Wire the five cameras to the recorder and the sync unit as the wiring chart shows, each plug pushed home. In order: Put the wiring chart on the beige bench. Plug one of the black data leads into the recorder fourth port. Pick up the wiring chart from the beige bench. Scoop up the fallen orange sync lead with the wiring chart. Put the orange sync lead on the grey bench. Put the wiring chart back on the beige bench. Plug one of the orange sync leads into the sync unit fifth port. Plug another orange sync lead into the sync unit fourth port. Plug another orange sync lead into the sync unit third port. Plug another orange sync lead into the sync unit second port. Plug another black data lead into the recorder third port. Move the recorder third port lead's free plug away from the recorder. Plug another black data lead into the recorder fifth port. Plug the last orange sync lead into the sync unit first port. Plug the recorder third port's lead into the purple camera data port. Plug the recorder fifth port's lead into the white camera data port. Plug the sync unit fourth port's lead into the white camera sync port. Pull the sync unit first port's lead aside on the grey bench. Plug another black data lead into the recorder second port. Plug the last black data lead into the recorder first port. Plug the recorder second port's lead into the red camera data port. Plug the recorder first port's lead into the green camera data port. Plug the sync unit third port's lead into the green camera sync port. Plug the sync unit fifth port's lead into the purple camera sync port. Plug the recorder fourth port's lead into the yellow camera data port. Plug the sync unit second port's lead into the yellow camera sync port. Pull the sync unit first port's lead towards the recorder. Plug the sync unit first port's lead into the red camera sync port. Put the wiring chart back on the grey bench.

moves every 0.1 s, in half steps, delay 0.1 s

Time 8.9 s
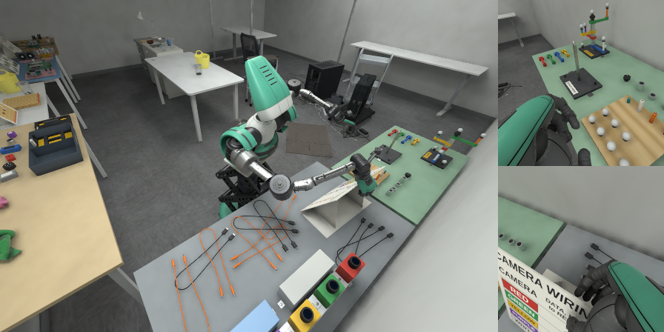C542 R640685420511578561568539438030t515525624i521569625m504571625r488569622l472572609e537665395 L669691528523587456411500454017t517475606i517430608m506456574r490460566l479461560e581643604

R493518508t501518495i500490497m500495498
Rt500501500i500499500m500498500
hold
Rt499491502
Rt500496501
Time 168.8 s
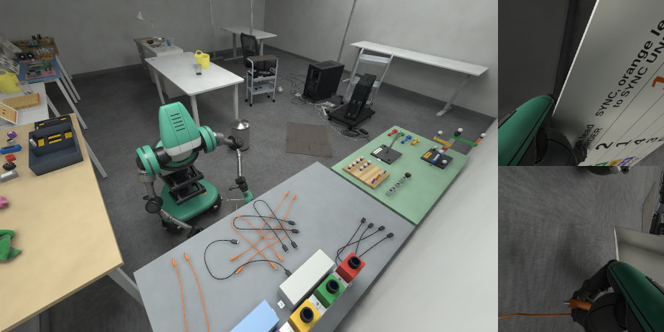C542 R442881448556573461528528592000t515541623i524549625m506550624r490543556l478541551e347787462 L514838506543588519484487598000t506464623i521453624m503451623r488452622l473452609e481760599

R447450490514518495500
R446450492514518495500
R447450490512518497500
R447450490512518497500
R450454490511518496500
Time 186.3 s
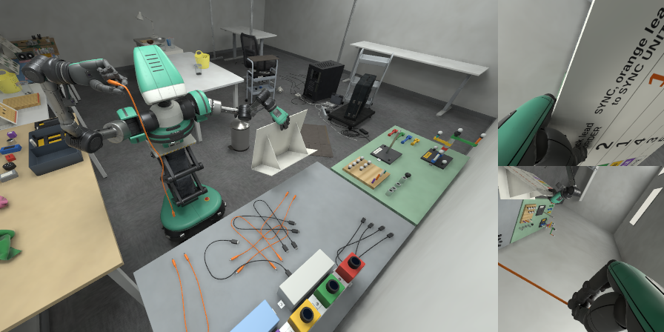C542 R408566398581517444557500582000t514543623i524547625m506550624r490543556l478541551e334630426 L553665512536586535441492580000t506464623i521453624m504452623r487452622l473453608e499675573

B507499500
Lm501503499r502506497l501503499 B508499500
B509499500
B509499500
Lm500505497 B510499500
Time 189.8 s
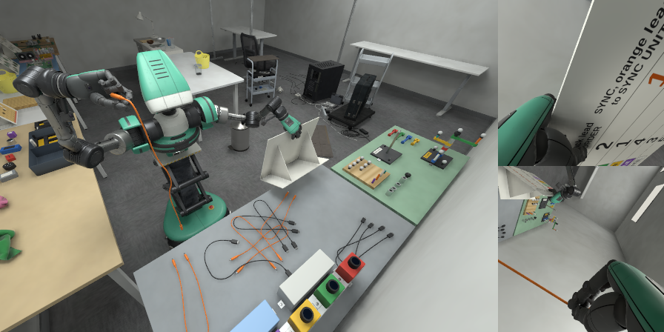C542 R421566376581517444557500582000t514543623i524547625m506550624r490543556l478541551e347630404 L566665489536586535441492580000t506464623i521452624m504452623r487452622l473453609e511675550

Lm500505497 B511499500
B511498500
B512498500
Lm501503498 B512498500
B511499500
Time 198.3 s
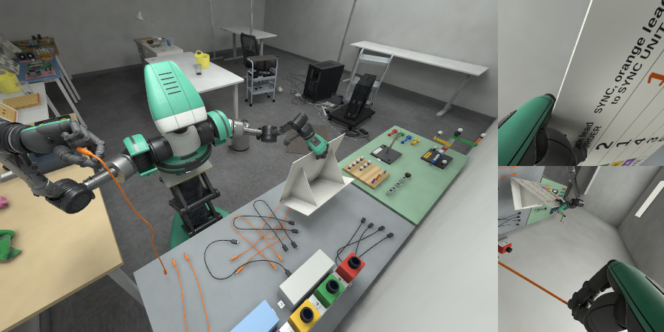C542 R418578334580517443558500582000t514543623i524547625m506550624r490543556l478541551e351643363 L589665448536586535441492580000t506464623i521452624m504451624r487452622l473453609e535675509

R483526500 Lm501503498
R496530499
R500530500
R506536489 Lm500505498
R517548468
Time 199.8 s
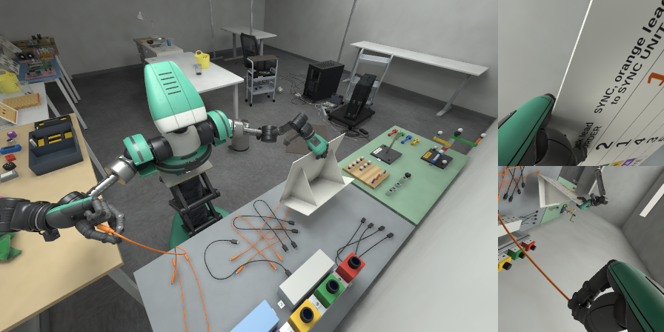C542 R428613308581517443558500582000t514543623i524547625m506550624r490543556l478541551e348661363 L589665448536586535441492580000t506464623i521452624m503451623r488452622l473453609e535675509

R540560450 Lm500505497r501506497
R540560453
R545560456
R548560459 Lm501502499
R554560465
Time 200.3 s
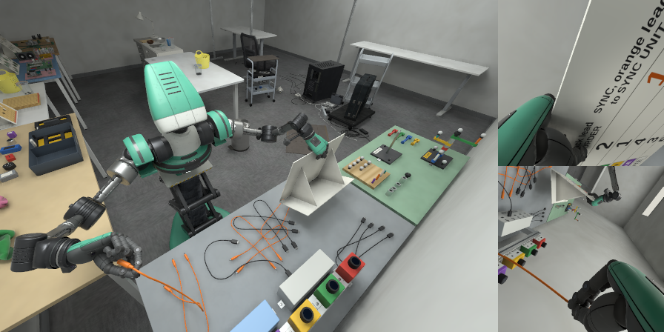C542 R438628295581517443558500582000t514543623i524547625m506550624r490543556l478541551e356665361 L589665448536586535441492580000t506464623i521452624m503452623r488452622l473453609e535675509

R554558471
R557560478 Lm501504498
R559560482499500502500
R561560488 Lm500505497
R564558495
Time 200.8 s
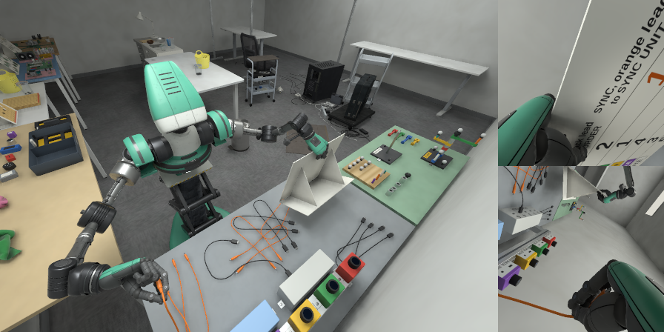C542 R453644288581517443558500582000t514543623i524547625m506550624r490543556l478541551e366669359 L589665448536586535441492580000t506464623i521452624m504451624r488452622l473453609e535675509

R563560502
R563560510 Lm501503498l502502499
R561560516
R560558520
R557560528 Lm500505497
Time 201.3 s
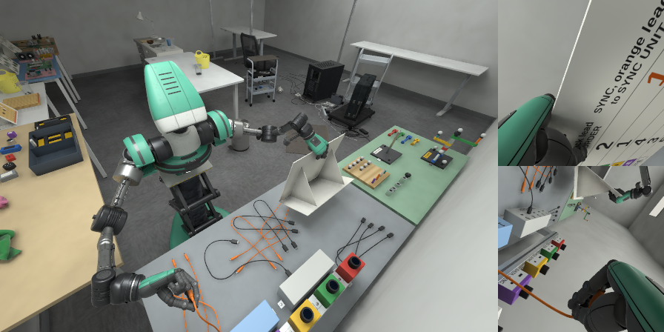C542 R469659289581517443557500582000t514543623i524547625m506550624r490543556l478541551e374675360 L589665448536586535441492580000t506464623i521452624m504451623r488452623l473452609e535675509

R556560535
R550560540
R546558545 Lm501503499
R540558550
R534560555
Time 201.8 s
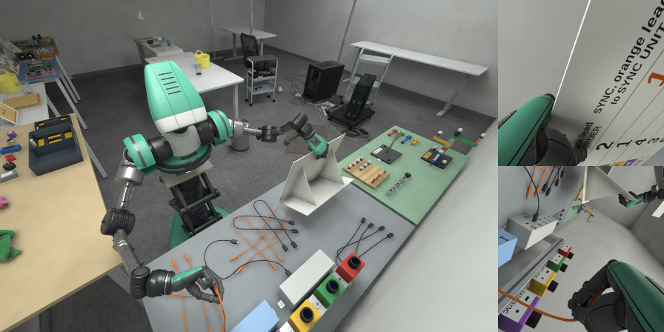C542 R482674297580517443558500582000t514543623i524547625m506550624r490543556l478541551e377684363 L589665448536586535441492580000t506464623i521452624m503451623r488452623l473452609e535675509

R524548545e494538518 Lm501504498
R511524526
Lm500505497
hold
Rt501502499i499501500m500499500r500501499l500501499
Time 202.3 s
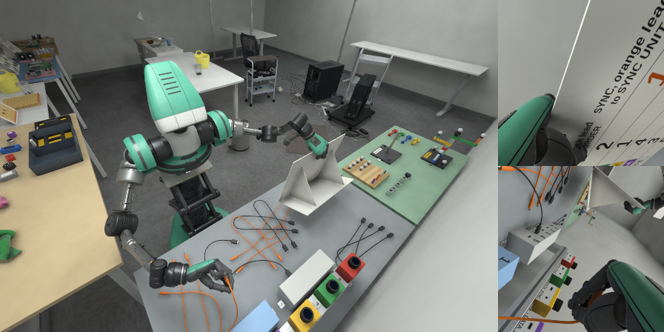C542 R488683305580517443558501582000t514543623i524547625m506550624r490543556l478541551e375691366 L589665448536586535441492580000t506464623i521452624m504451624r488452623l473452609e535675509

Rr500500501l500500501 Lm501503498
Rt501502500r500499503l501499502
R502510511501500498500t501504499i499495498r500499504l501498504
R509534534t501509497i498493497m500496498l501499502
R509554554t502511496i498492497m500495497r500501500l500501500 Lm500505497l501503499
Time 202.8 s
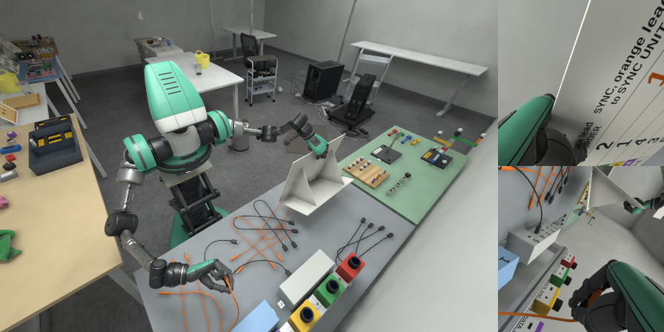C542 R488684306580517443558500582000t515542624i524549625m506550625r490542558l479541553e375691366 L589665448536586535441492580000t506464623i521452624m504451623r488452623l473452609e535675509

R505562564r500501498
R495560564l500501498
R488560563r500500498 Lm501503499
R482558564503498502500t501508497i498498499m499497499r500501498l500501498
R479560562507498508500t501501499i499501500m499500500r500500499l500500499
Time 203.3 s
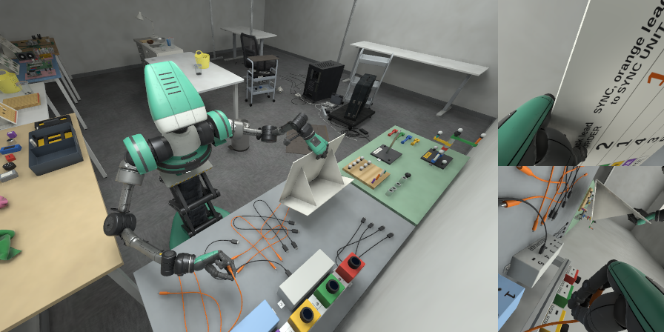C542 R488698320580517443558500581000t515543624i525547625m506550624r490543557l478542552e367700372 L589665448536586535441492580000t506464623i521452624m503451623r488452623l473452609e535675509

R479558562510498513500i499501500r500500501l500499501 Lm501505497
R476556559512500517500r500499503l501499503
R474556561511500518500r500499503l501499503
R473556560513500520500
R473556560514500518500r500499501
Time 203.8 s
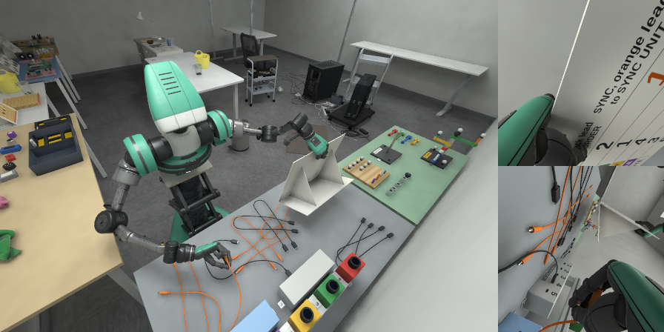C542 R483713336578530445558500582000t515542623i524550625m505550625r490542559l479541553e356700375 L589665448536586535441492580000t506464623i521452624m505451623r488452623l473452609e535675509

R473556560514498518500l500500501
R474558561514498518500m501499500r500500501
R479556562513500520500i499498499
R483546550512500517500
R491524528
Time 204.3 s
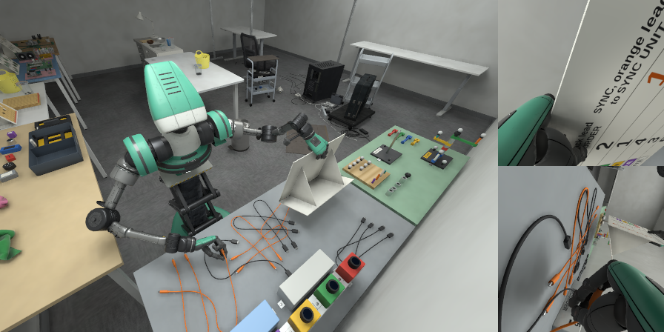C542 R476729351572549450558499582000t515542623i524550625m506550625r490542560l478541555e349698376 L589665448536586535441492580000t506464623i521452624m505451623r488452623l473452609e535675509

hold
hold
hold
Rt501504499
Rm500498499
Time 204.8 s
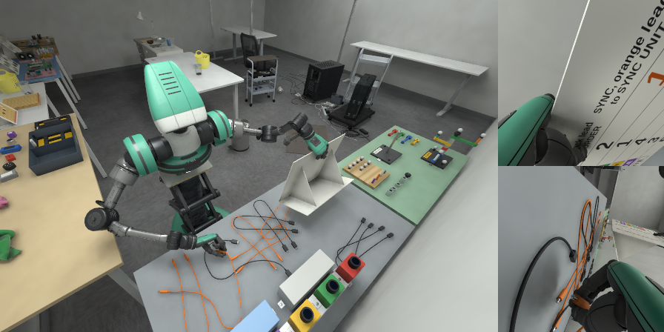C542 R475732355570553452557499582000t515541623i524550625m506550625r490542560l478541555e348697376 L589665448536586535441492580000t506464623i521452624m505451623r488452623l473452609e535675509

R500502497500500503500r499500499l500500499
R498506496502500507500
R496508495506500509500
R496508495506500509500r500500499
R498508496507500508500
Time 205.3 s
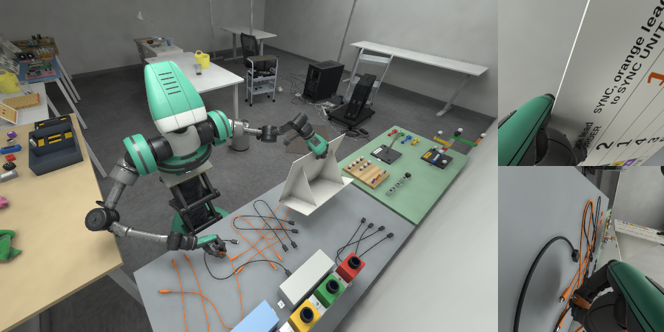C542 R475733354568556452558500582000t515542623i524550625m507550625r490542559l478541554e349697375 L589665448536586535441492580000t506464623i521452624m505451623r488452623l473452609e535675509

R499510494507500508500
R498510496506500509500
R499508494504500508500
R499508494504500508500 Lm500506497r501507496l502503498
R498508493506500509500
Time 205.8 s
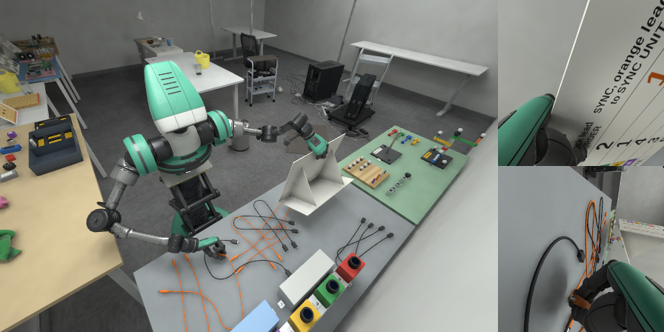C542 R475736353563563455557500582000t515542623i524550625m507550625r490542559l478541554e352697374 L589665448536586535441492580000t506464623i521452624m505451623r488452623l473452609e535675509

R496508495506500509500
R496508495506500509500
R498510496507500508500
R500506497504500505500
hold
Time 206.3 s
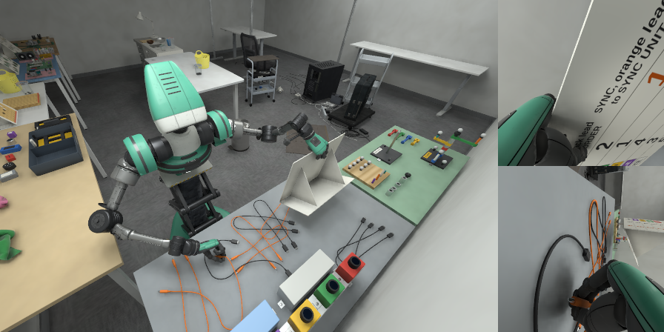C542 R474739351559570459557500582000t515542623i524550625m507550625r490542559l478541554e354697373 L589665448536586535441492580000t506464623i521452624m505452623r488453622l473453608e535675509

hold
hold
Rt501503499m499499499
Rt500495501i501507501m500507501r500500502l501500501
Rt500482501i501518501m501518501r500500504l500500503
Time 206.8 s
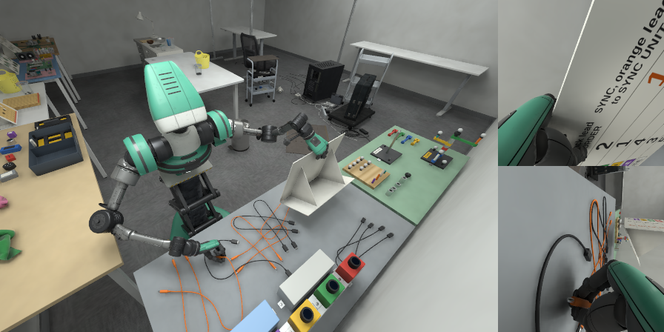C542 R474739351558571459557500582000t515542623i524550625m507550625r490542559l478541554e355697373 L589665448536586535441492580000t506464623i521452624m505452623r488453622l473453608e535675509

Rt500476501i501521501m501524501r500499504l501499505
Ri501518500m500519500r500500502
Ri500518499r500500502l501499503
Rt500496500i498514498r500500502
Ri498511498
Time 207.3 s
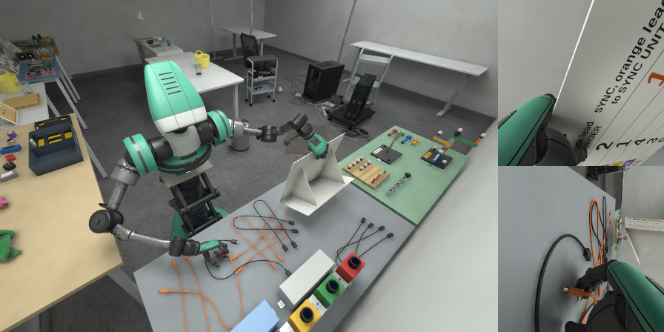C542 R474739351558571459557500582040t515519624i525573625m507575626r490541563l479540559e355697373 L589665448536586535441492580000t506464623i521452624m505452623r488453622l473453608e535675509

Ri499500500r500500502
Ri501495501r500499501
hold
Ri500496501
hold
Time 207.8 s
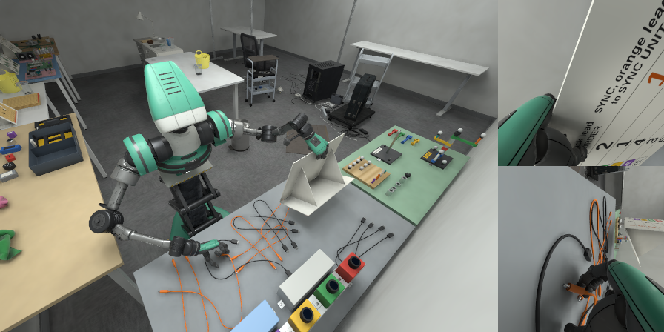C542 R474739351558571459557500582045t515517624i524578625m507576625r490540566l479539559e355697373 L589665448536586535441492580000t506464623i521452624m505452623r488453622l473453608e535675509

Ri500499500
hold
Rt500501500i500498500m500498500 Lt506468485m500505497l501502499
R492494501i500499500m500499500
R485484504t500506499i500497500m500497499r500500499l500500499
R478476506t500503500i500497500m500498500r500500501l500499500
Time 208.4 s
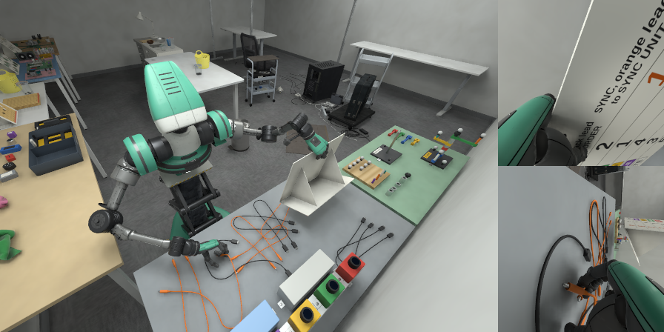C542 R473738351558571459557501582042t515518624i524575625m507575625r490540566l479539559e354697373 L589665448536586535441492580000t507464623i521452624m504452623r488453622l473452608e535675509

R477474508t500503500i500498500m500498500r500501500l500499500 Lm500504498
R475474506t500499500m499500500r500500501l500500501
R476474505t500500501
R472464504508506503500t500501500m500499500 Lm501503498l500502499
R465450504515516506500t500501500m500499500
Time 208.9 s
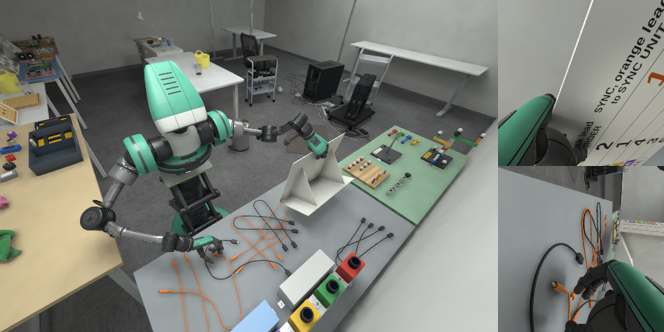C542 R468732353558571459558500582037t515521625i524573625m506573625r490540566l478539560e348693373 L589665448536586535441492580000t507464623i521452624m503452624r488452622l473452608e535675509

R458438499520524507500
R458436499522526507500
R458436499524524508500 Lm500505497r502507496
R460434497521524508500
R460436497521524508500
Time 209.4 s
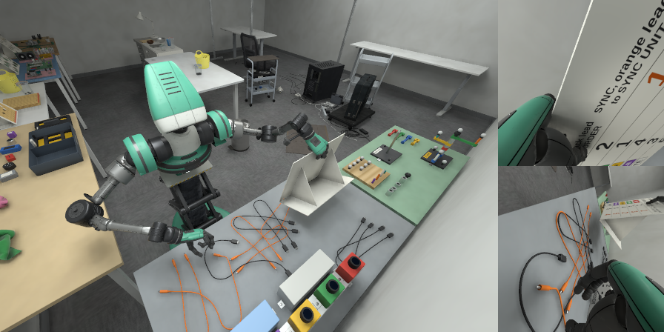C542 R457717353545581463573491568036t515522624i524573625m506572625r490540566l478539560e339683373 L589665448536586535441492580000t507464623i521452624m504451623r488452622l473452608e535675509

R458436499521524508500 Lm501502499r500505497l501502499
R457436498524524508500
R458436499521524508500
R471454498515518506500 Lm501504498r501506497
R486478499508508503500
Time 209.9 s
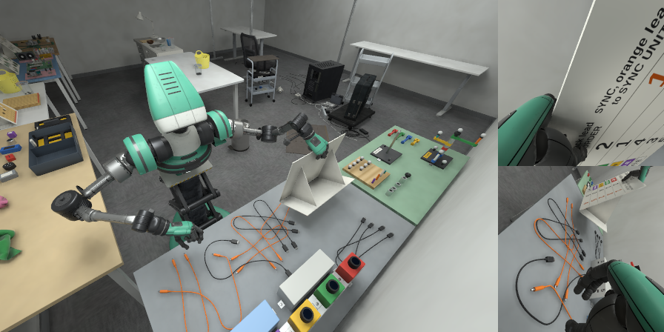C542 R446702353532590470586486549036t515522624i524573625m506572625r490540566l478539560e332671374 L589665448536586535441492580000t507464623i521452624m504451624r488452622l473452608e535675509

Lm500505497r502507496
hold
Lr501506497
Lm501503499r500504498 B500500499
B498497495
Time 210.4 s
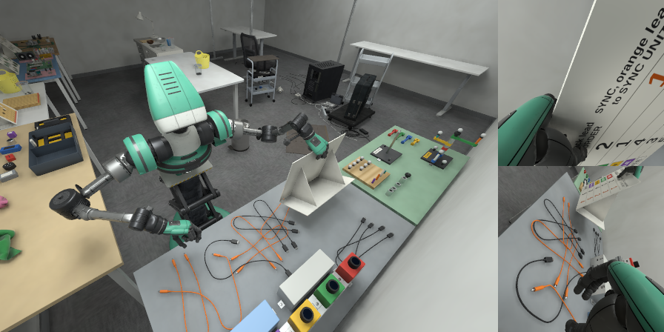C542 R445701353531591471587486547036t515522624i524573625m506572625r490540566l478539560e331670374 L589665448536586535441492580000t507464623i521452624m503451623r489452622l473452608e535675509

B495493487
Lt505469485m500505497r501506497 B491489478
B488485469
B484480460
Lm501503498 B480476452
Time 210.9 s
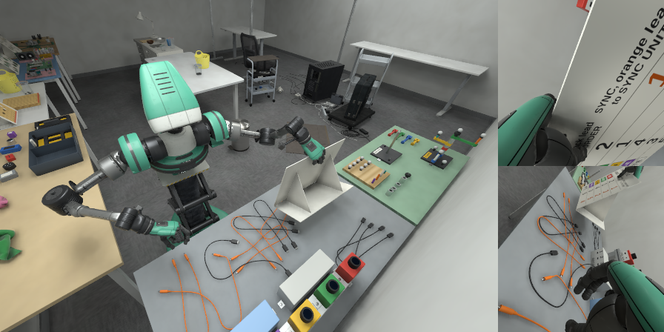C542 R431701351529591469590486541036t515522624i524573625m506572625r490540566l478539560e321670379 L581665436539586533447492584000t506464623i521452624m503451623r488452622l473452608e531675502

B477473444
B474470438
Lm501505498 B472467431
B469464426
B467462421
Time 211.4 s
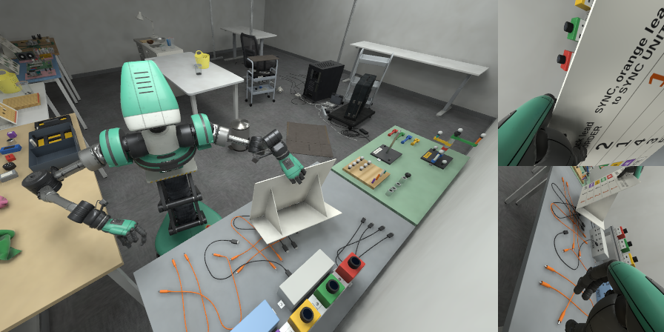C542 R385701352522591464597486522036t515522624i524573625m506572625r490540566l478539560e285670401 L550665404545586524465492594000t507464623i521452624m504451624r488452622l473452608e516675480

Lm500506496r501505497 B465460417
B463459413
B462457411
Lm501504498r500504498 B462457410
B462457410
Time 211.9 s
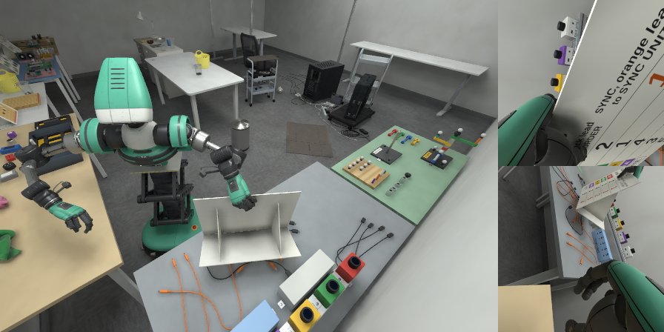C542 R323701369510591459599486493036t515522624i524573625m506572625r490540566l478539560e243670444 L496665371550586510494492600000t506464623i521452624m504451623r488452622l473452608e487675454

B462457410
Lm500506497r501506497 B462458411
B463459414
B465461417
B467462422
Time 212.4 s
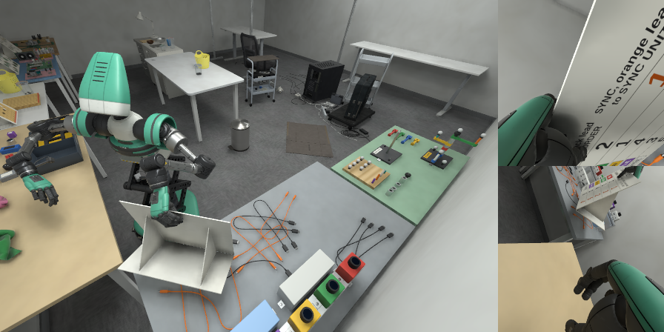C542 R268701405498591458592485463036t515522624i524573625m506572625r490540566l478539560e214670502 L432665355550586494525492597000t506464623i521452624m504451623r488452622l473452608e449675436

Lm501504498 B469465426
B472467432
B475470438
Lm500506497 B478473446
B481477453
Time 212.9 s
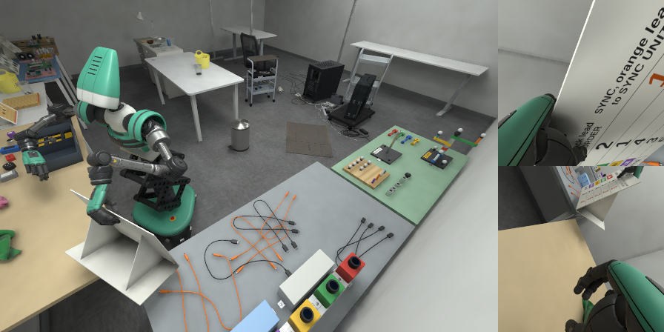C542 R233701444488591460580485442036t515522624i524573625m506572625r490540566l478539560e204670553 L381665356548586482547492588000t506464623i521452624m504451624r488452622l473452608e416675431

B485481461
Lm501504497 B488485470
B492489479
B495494488
hold
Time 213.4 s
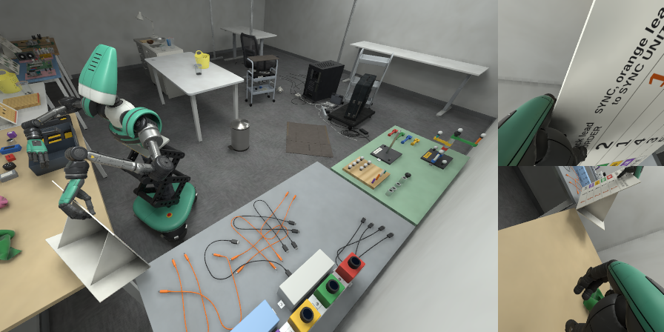C542 R220701465483591461573485434036t515522624i524573625m506572625r490540566l478539560e204670579 L358665361545586477557492582000t506464623i521452624m504451623r488452622l473452608e398675432

Li498518490m500506497
hold
hold
Lm501504498r501505498
hold
